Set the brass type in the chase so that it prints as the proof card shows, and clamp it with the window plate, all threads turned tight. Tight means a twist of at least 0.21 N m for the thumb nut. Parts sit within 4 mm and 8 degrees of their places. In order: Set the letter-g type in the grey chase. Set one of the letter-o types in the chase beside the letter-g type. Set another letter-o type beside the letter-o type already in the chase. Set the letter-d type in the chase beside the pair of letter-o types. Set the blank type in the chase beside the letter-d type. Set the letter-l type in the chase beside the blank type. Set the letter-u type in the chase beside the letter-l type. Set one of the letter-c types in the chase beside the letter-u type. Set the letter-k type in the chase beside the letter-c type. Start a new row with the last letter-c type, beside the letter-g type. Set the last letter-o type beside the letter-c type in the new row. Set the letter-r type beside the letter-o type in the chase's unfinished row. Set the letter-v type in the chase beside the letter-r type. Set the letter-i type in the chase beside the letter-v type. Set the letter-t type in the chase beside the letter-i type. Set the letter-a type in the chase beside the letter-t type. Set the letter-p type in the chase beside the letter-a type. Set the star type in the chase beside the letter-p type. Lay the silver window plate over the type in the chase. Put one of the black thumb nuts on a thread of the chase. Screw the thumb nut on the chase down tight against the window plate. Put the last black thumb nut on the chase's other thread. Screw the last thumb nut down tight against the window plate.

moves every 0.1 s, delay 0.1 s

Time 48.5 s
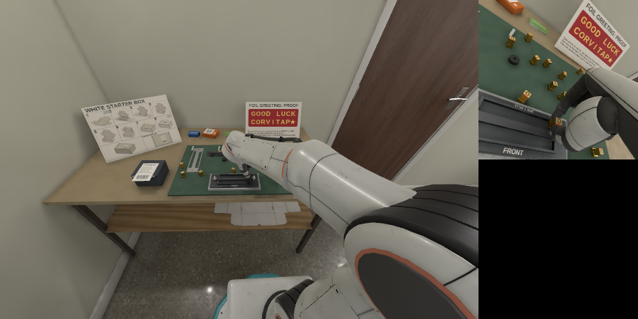C540 R508630383509600504526494596000t517553676i524581677m509564589r486561580l469559572e537530258 E497540

hold
hold
R502503500
R502500499
R502496499
R502492500499500500500
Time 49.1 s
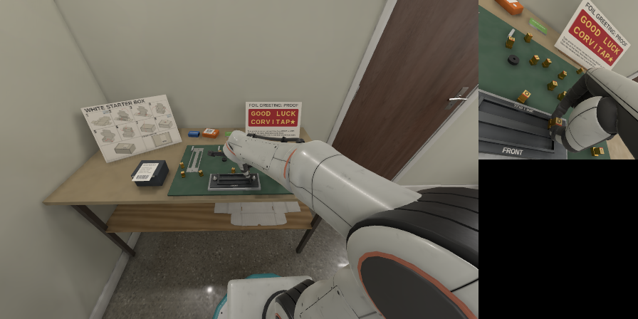C540 R509629383509600503526495596000t517553676i524582677m509564589r486561580l469559572e537530257 E497540

R500492501496500501500
R497495502493500502500
R495498502492500503500
R495499502492500503500
R497499501495500502500
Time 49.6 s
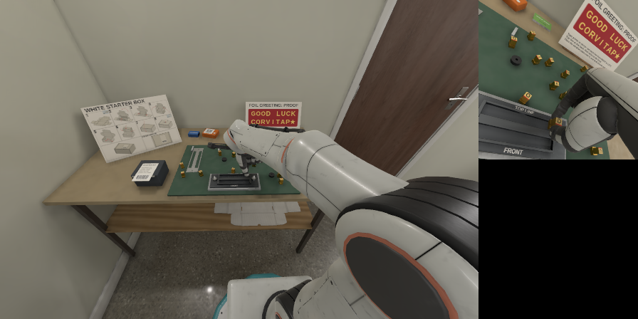C540 R507627383505600492526507596000t517553676i524582677m509564589r486561580l469559572e536530262 E497540

R499499500
hold
hold
R501491499
R501482500
R500476503501503500500
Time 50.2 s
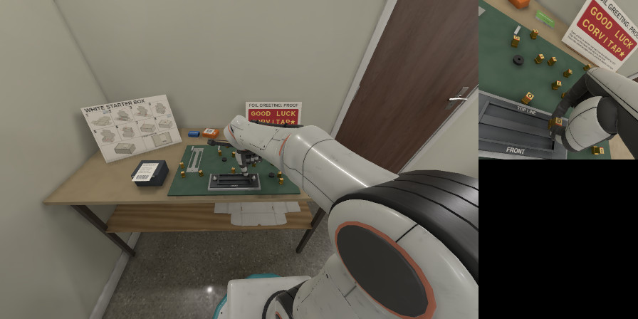C540 R506625383504599490526508596000t517553676i524582677m509564589r486561580l469559572e536530262 E497540

R498477508502507500500
R495483518505514499500t503513496
R493492526507520499500
R493504527507521498500
R494515523506518498500
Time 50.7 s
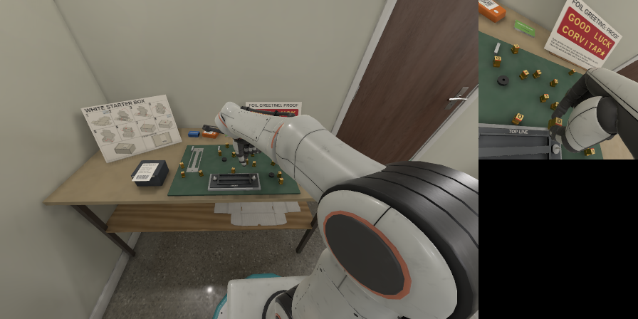C540 R504616393504600498548500588000t516553676i524582677m509564589r486561580l469559572e531531271 E497540

R496523515504511498500
R498527508503506499500
R499527502
R500524500
R501520499
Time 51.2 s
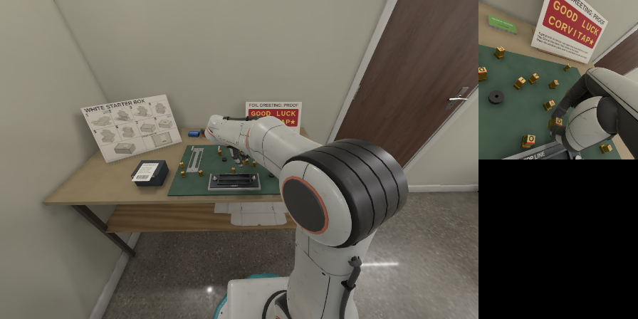C540 R502630399506600502561495579000t516553676i524582677m509564589r486561580l469559572e526534280 E497540

R501515499
R501508499
R501502499
hold
hold
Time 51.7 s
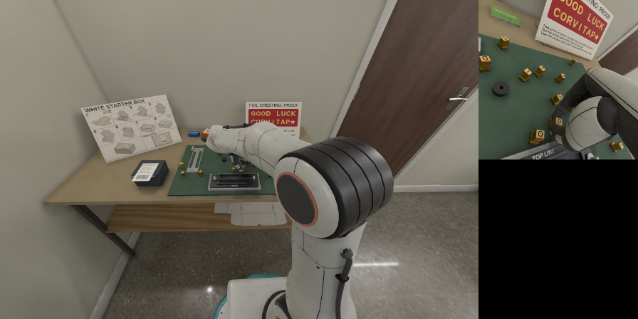C540 R502636399506600502561495579000t516553676i524582677m509564589r486561580l469559572e526534281 E497540

hold
Rt503509497i501492497
Rt501503499i500497499
Rt500499500i500501500
Rt500499500
Rt500499500i500502500
Rt500498500i500502500
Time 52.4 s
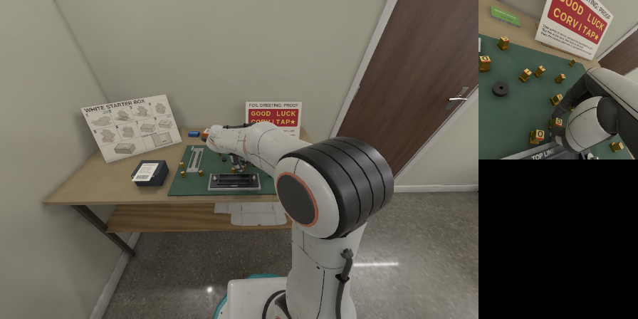C540 R502636399506600502561495579002t516550676i524584677m509564589r486561580l469559572e526534281 E497540

Rt500497500i499503500
hold
Rt503495500m500497505r500499502l501498505
Rt504496501i499502501m500499505r500497509l500498504
Rt504495501i498504501m500499510r500498506l501497508
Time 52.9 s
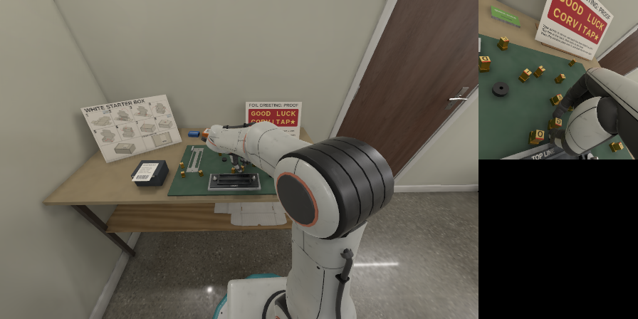C540 R502636399506600502561495579008t518545676i523587677m509562593r486559583l469557576e526534281 E497540

R501498499t503494501i499506501m500500507
R501495499i499505500m500500504r500500503l500500504
R501484499t501496500m500500503l500500503
R501474499m500500503r500500503
R502470498500497500500r500500503l501500502
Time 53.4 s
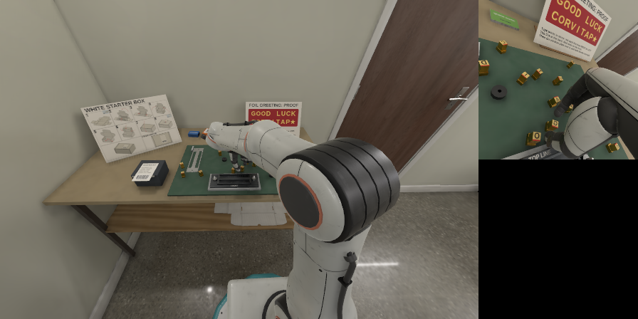C540 R502629399506600503561495579017t521539677i522594678m509562601r486558590l469556583e527533279 E497540

R503472496500494501500m500500503r500500503l501500502
R505483494500490502500m500500503
R505496494500487503500r500499502
R504508495499489503500
R503512497500494502500
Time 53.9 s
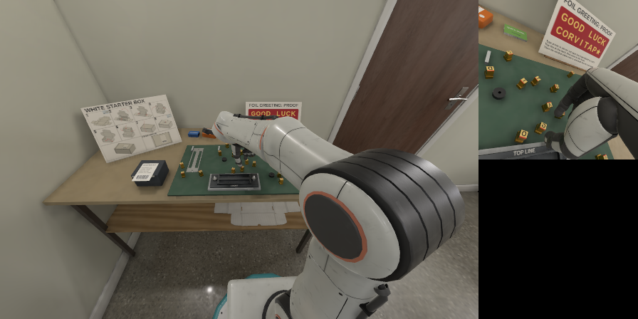C540 R504623397502600502546497589018t521539677i522594678m509562605r486557593l470556585e531531271 E497540

R502509498
R501502499
R501499500500500500500
hold
hold
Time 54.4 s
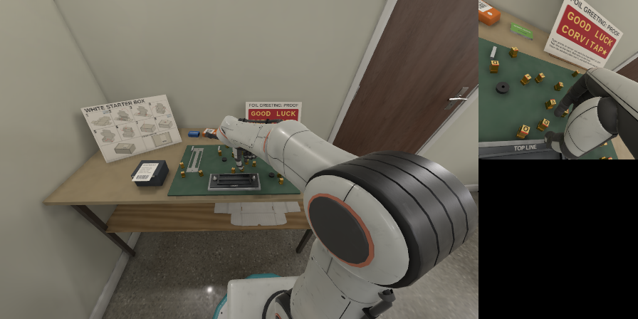C540 R504626396501600503544497590018t521539677i522594678m509562605r486557594l470556585e532531271 E497540

R498504502
R497509504
R497513504
R499513502
R500511500
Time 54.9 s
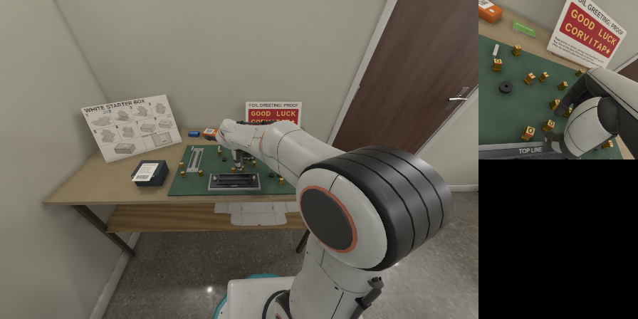C540 R503630398501600502544497590018t521539677i522594678m509562605r486557594l470556585e531532273 E497540

R500509500t500503500i500498500
R500505500t500508500i500492500
R501501499t500512500i501489500
Rt500511500i501488500
Rt500503499i500497499
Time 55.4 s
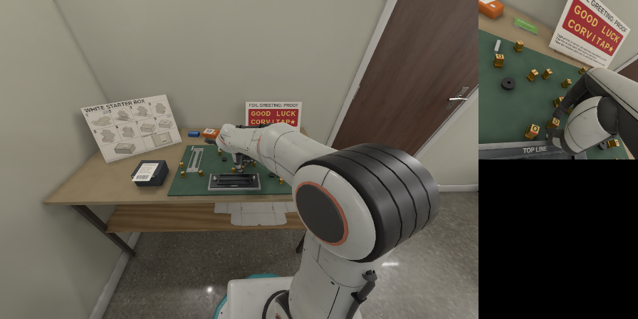C540 R503634398501600503544497590002t521550677i522584678m509562605r486557594l470556585e530532275 E497540

Rt501508497i501492497m500500497r500501497l500500497
Rt501513496i502487496m500499495r500500496l501500496
Rt501514496i502487496m500500495r500500496
Rm500500495r500500496l501501496
R501498500t501513496m500500496r500500496
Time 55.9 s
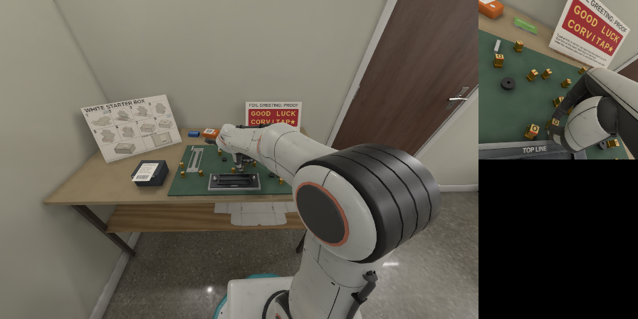C540 R503634398501600503544497590000t521551676i523581677m509562599r486557589l470556580e530532275 E497540

R501495500i502488496m500500496r500501496l501501497
R501487499m500500496r500501496l500501497
R501479498m500500496r499501496l500501497
R501472497500499500500m500500496r499501496l500501497
R502470494498496501500m500500496r499501497l500501497
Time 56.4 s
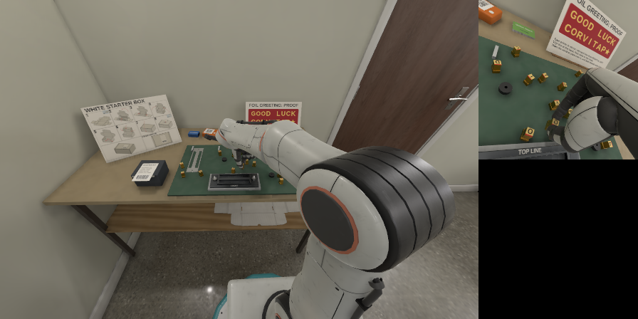C540 R503626398501600503544497590000t521551676i523581677m510562593r486558583l470558575e531531272 E497540

R505475487496489501500
R507483481495483502500m500501497r500502498l500501498
R508493475493479502500
R509500473492477501500
R507506480494482501500
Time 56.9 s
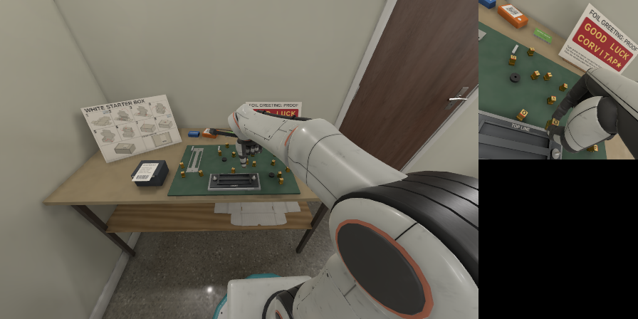C540 R506619387500600492513508599000t521551676i523581677m510563589r486560580l469559572e536530261 E497540

R504511488496490501500
R502514494498496501500
R501515497
R500509499
R500503500500500500500
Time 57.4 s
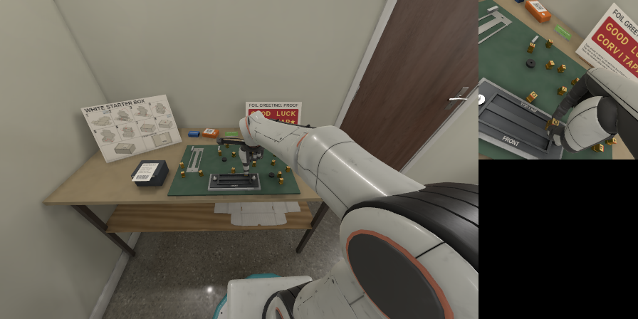C540 R507625383500599489504511599000t521551676i523581677m510563589r486560580l469559572e537530260 E497540

hold
hold
R504501500501500501500
R507503500502500501500
R506504500
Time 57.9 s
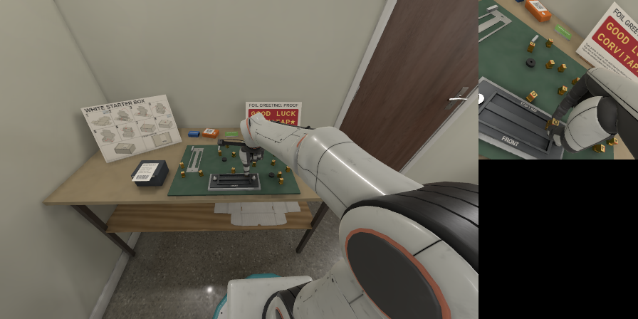C540 R508626384500600490503510599000t521551676i523581677m510563589r486560580l469559572e537530259 E497540

R503503500
R501503499
hold
R500500501
R500500503
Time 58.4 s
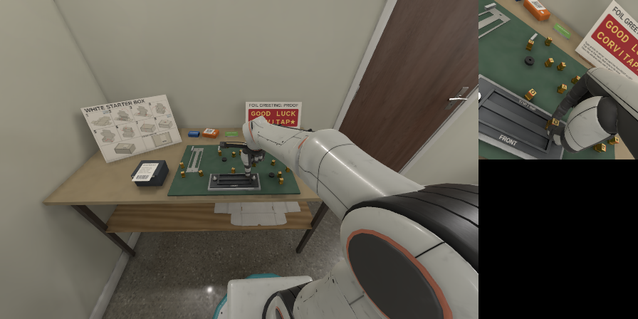C540 R509627384499600491504509599000t521551676i523581677m510563589r486560580l469559572e537530260 E497540

R501501502
R501501500502500500500
R501501498505499498500
R500501495508499496500
R501502495508500495500
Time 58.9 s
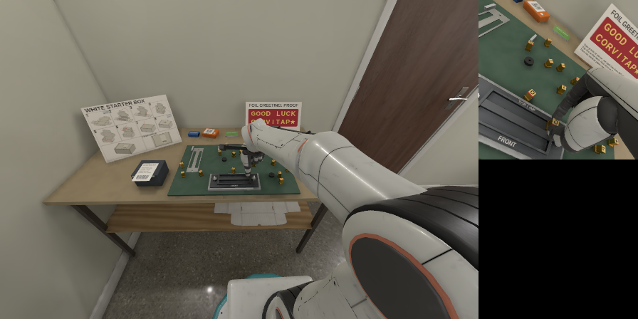C540 R509628384502600497503503600000t521551676i523581677m510563589r486560580l469559572e537530257 E497540

R502501496507500496500
R502501498504500499500
R502501499502500502500
hold
hold
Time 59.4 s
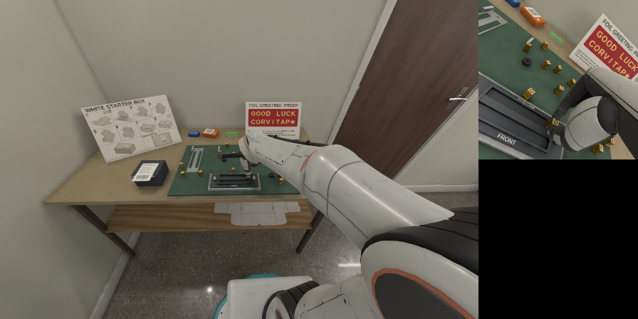C540 R509629383504600504503496600000t521551676i523581677m510563589r486560580l469559572e538530253 E497540

hold
Rt501510497i501491497m500501500r500501499
Rt500503499i500497499m500501500r500501500
Rt500499500i500501500m500499500r500499500
Rt500499500i500501500m500499500r500499500
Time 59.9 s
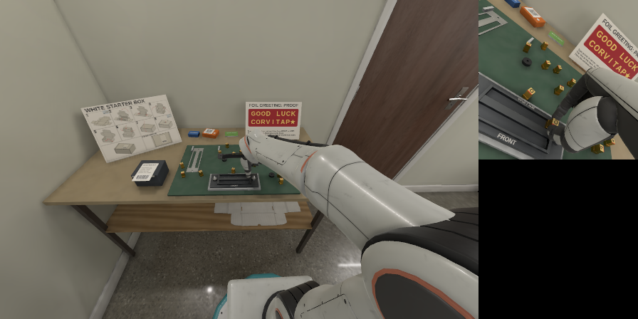C540 R509629383504600504503496600001t521550676i523582678m510564589r486560580l469559572e538530253 E497540

Rt500498500i500502500
R501500499t500498500i500502500
Rt500496500i499504500
hold
Rt500497500i499503500m500498504r500500504l500499502
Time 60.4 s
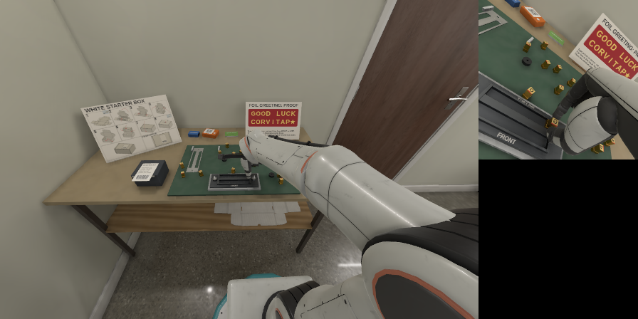C540 R510629383504600504503496600007t521546676i522586678m510563589r486560580l469559572e538530253 E497540

Ri500502500m499499510r500499505l501497508
Rt500497500i499503500m499501508r500498511l500499506
R500498500t500494500i499506500m499500505l500499503
R500495500t500499500i500500501m500500503r500499506l501498504
R500488500i500498500m500500503r499500503l501498505
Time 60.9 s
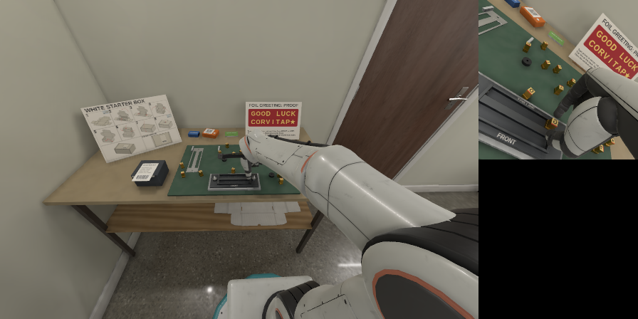C540 R510628383504600504503496600015t521541676i521592678m509562599r486557591l469556579e538530253 E497540

R498482501499502501500m500500503r500500502l501499505
R490482506496509501500m500500503r500500502
R480487512493517502500m500500503
R471496518490525504500m500500503
R469503520489528505500m499500503
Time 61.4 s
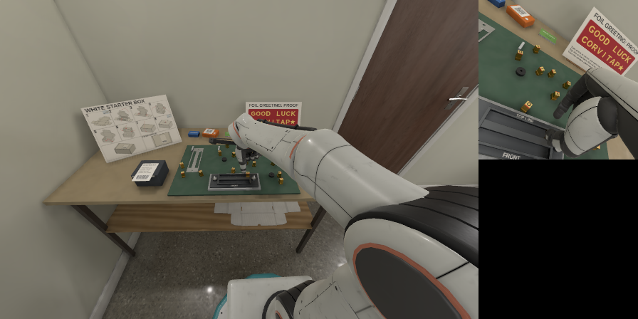C540 R501621388499600494527506596011t521543676i522589678m509562603r486557594l470555584e535530264 E497540

R476510515492521504500
R487513507496511503500
R495508502i501500500
R499502500500501501500
hold
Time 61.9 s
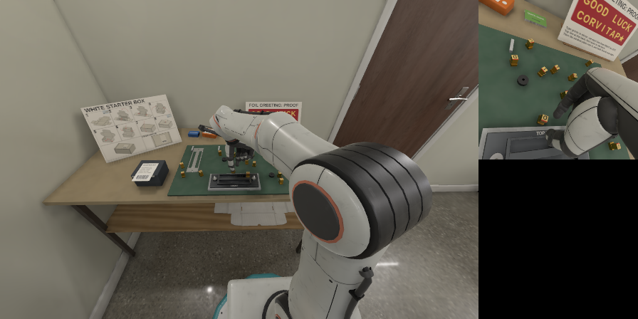C540 R494626392493599487546515587011t521543676i523589678m509561605r486557594l470555584e529532276 E497540

hold
R498503505500495500500
R496507510500490500500
R496511509500491500500
R498511505501494500500
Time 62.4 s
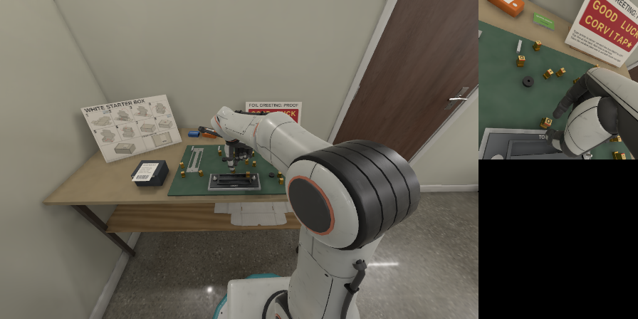C540 R492629395494599485537516592011t521543676i523589678m508561605r486557594l470555584e528533279 E497540

R500511502501497500500
R500511500t500501500i500498500m499500500
R501507499t500507500i501493500
R501501499t501500500i500499500
Rt501506499i501495499m500500499r499500498l501500499
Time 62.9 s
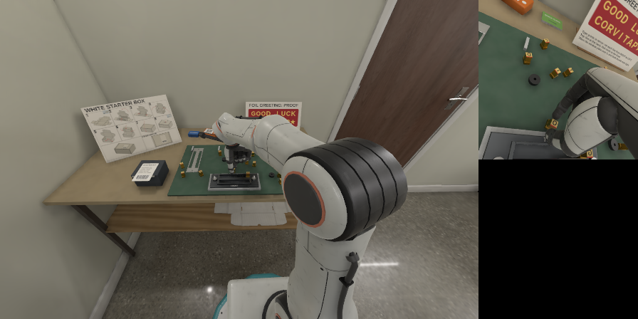C540 R492633395495599486535515593007t521545677i524585678m508561605r486557594l470555584e528533280 E497540

Rt501512497i501490497m500500495r500500496l501501496
Rt501516496i502486496r500500496
Rm500500495r500500496l501501496
Rt501512497m500500496r500500496l501501497
Rm501500496r500500496l501501497
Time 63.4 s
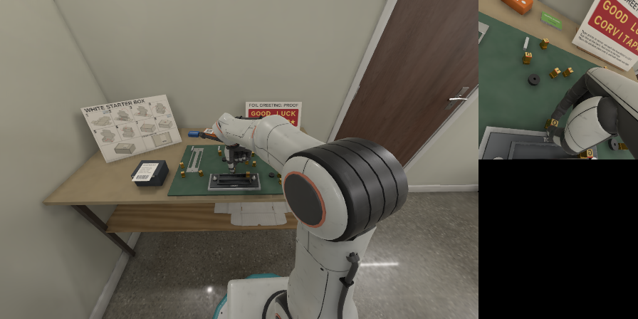C540 R492633395495599486535515593000t521550675i525581677m508562599r486557588l470557579e528533280 E497540

R500498500m501500496r500501496l500501497
R501495500i500489496m501500496r500501496l500501497
R501485499t502512497i500488496m501500496r500501496l500501497
R501474498500499500500m500500496r499501496l500501497
R504468496499497500500m500501496
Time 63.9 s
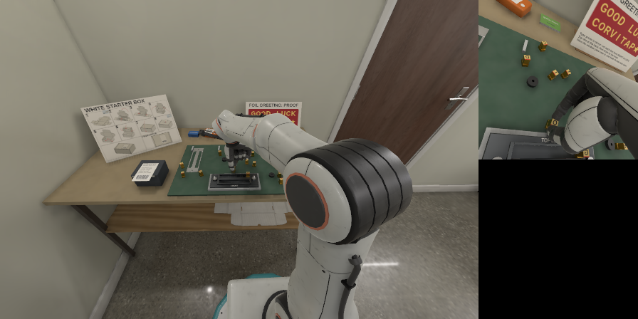C540 R492628395495599486534515593000t521551676i523581677m509562592r486558582l470558574e529533278 E497540

R509470492497493501500r499502498l500501498
R517478484494486501500
R523490476491481501500m500501499r500502499
R522501478491483501500
R516508484493487501500
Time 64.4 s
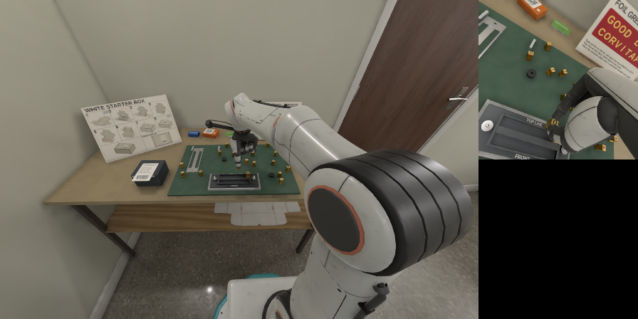C540 R501619386499597475510525596000t521551676i523582677m509564589r486560580l469559572e533531271 E497540

R508514491496493500500
R503516497
R501510499
hold
R501499499
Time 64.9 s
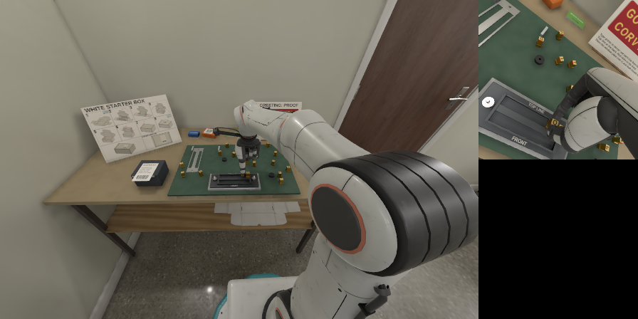C540 R503625384500596471504529596000t521551676i523582677m509564589r486561580l469559572e533531272 E497540

hold
R501500499501500501500
R504501499503499502500
R507502499506497504500t501511497r500501499
R506503498
R504503499
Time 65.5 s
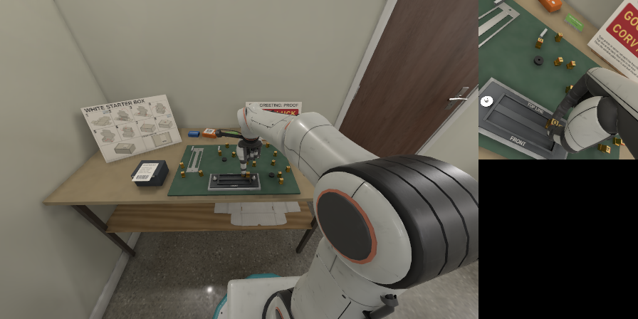C540 R504626384497597476501524597000t521551676i523581677m509564589r486561580l469559572e535531268 E497540

R501502500
R501501500
R500500501
R500500502
R501501501501500500500
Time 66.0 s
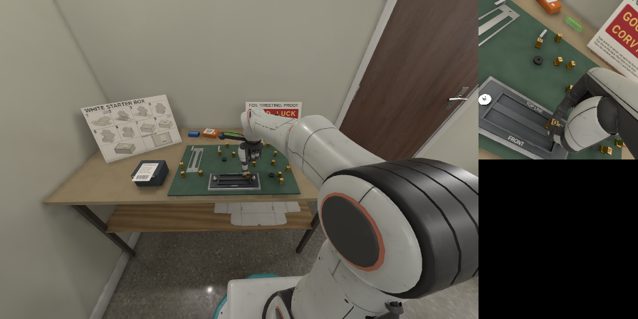C540 R505627385497597477501524597000t521551676i523581677m509564589r486561579l469559572e534531269 E497540

R501501500502500500500
R500501497505500498500
R500501495508500496500
R501501494508499495500
R502501495507499496500
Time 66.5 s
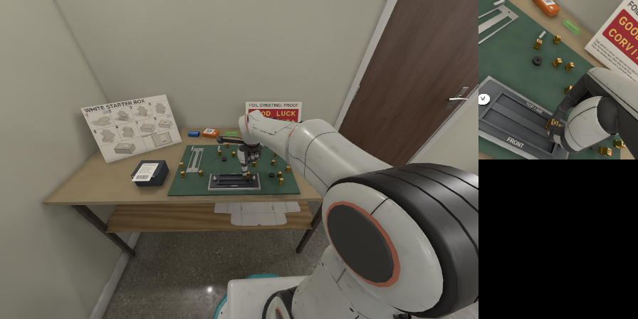C540 R505628384501599485501515599000t521551676i523581677m509564589r486561579l469559572e536530263 E497540

R502501497504500499500
R503501498502500502500
hold
hold
Rt500512496
